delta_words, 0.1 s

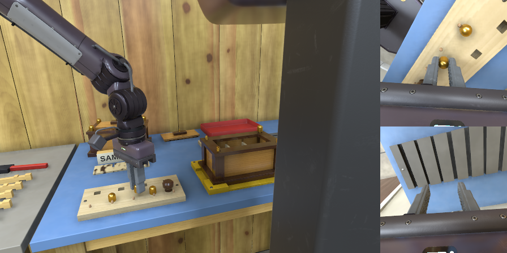R 450 182 772, -1 100 0, -14 0 99, 48. L -143 308 524, 0 100 0, -72 0 69, 16. Base. Camera 351, -1 29 96, 100 4 0

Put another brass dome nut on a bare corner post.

R right 0 L up 22 near 1 tipaway 0 close 16 B500500500
